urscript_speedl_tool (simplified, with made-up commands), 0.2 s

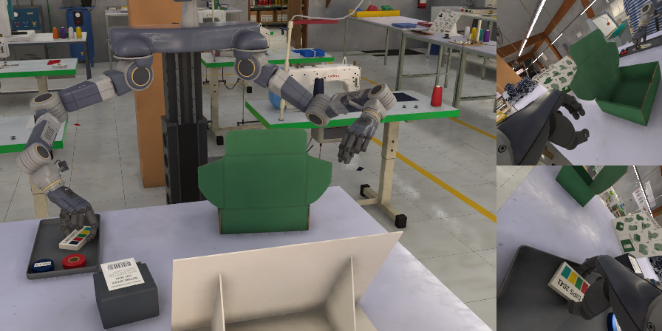R -469 711 1301, -3 99 -17, 98 0 -20, 50, tips 15 16 124, 23 82 125, 6 81 125, -10 40 63, -21 39 56. L 291 557 1482, -28 93 -23, 46 34 82, 25, tips 15 -26 125, 24 -67 125, 7 -67 125, -10 -40 66, -22 -39 60. Base. Camera 732, 0 36 93, 100 0 0

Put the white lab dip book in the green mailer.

right: speedl(in_tool([-0.002, 0.000, -0.014, 0.00, 0.00, 0.00]), a=5)
right: rq_move(161)
right: set_thumb([0.000, 0.000, 0.000])
right: set_index([0.000, 0.000, 0.000])
right: set_middle([0.000, 0.000, 0.000])
right: set_ring([0.000, 0.000, -0.009])
right: set_little([0.000, 0.000, 0.000])
left: speedl(in_tool([0.000, 0.000, 0.000, 0.00, 0.00, 0.00]), a=5)
left: rq_move(188)
left: set_thumb([0.000, 0.000, 0.000])
left: set_index([0.000, 0.000, 0.000])
left: set_middle([0.000, 0.000, 0.000])
left: set_ring([0.000, 0.000, 0.000])
left: set_little([0.000, 0.000, 0.000])
set_base([0.000, 0.000, 0.00])
